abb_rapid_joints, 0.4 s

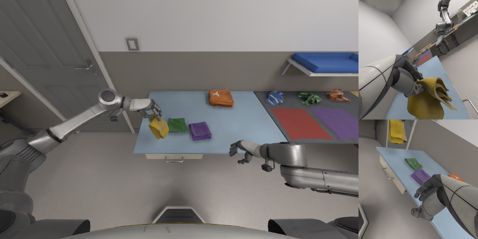R joints 19 90 -69 139 10 -29 69, 395 -292 913, -6 12 -99, 88 47 0, 30, tips 15 28 134, 25 73 135, 6 74 135, -12 75 132. L joints 36 55 -41 98 -64 49 119, 556 116 1037, 7 -43 -90, -15 89 -44, 6, tips 16 -37 135, 27 -58 136, 6 -60 138, -11 -54 132. Torso joints 801. Base. Head 0 48. Camera 133 -1 1498, 67 0 -74, 0 -100 0
T_ROB_R: MoveAbsJ [18.7,90.1,-69.1,139.1,10.4,-29.1,69.1], vmax, fine, tool0;
T_ROB_R: g_MoveTo 29.6;
T_ROB_R: Set_thumb [14.8,28.0,134.3];
T_ROB_R: Set_index [24.9,73.4,135.2];
T_ROB_R: Set_middle [6.1,74.1,134.9];
T_ROB_R: Set_ring [-11.6,74.5,131.5];
T_ROB_L: MoveAbsJ [36.2,55.2,-40.6,97.6,-63.7,48.9,118.5], vmax, fine, tool0;
T_ROB_L: g_MoveTo 5.7;
T_ROB_L: Set_thumb [16.3,-37.2,135.0];
T_ROB_L: Set_index [27.1,-58.2,136.3];
T_ROB_L: Set_middle [6.1,-60.0,137.5];
T_ROB_L: Set_ring [-11.4,-53.8,132.5];
Set_torso [800.7];
Set_base [0.0,0.0,0.0];
Set_head [-0.1,48.0];

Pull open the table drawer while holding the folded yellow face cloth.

T_ROB_R: MoveAbsJ [19.0,90.4,-69.3,139.2,10.6,-29.1,69.2], vmax, fine, tool0;
T_ROB_R: g_MoveTo 29.7;
T_ROB_R: Set_thumb [14.6,28.1,133.5];
T_ROB_R: Set_index [24.8,72.9,135.2];
T_ROB_R: Set_middle [6.1,74.2,134.8];
T_ROB_R: Set_ring [-11.6,74.1,131.5];
T_ROB_L: MoveAbsJ [36.5,55.3,-40.7,97.7,-63.5,48.9,118.6], vmax, fine, tool0;
T_ROB_L: g_MoveTo 0.3;
T_ROB_L: Set_thumb [19.3,-60.8,126.8];
T_ROB_L: Set_index [22.7,-44.6,130.9];
T_ROB_L: Set_middle [5.8,-49.4,132.4];
T_ROB_L: Set_ring [-10.9,-51.5,131.3];
Set_torso [790.3];
Set_base [0.2,0.2,0.0];
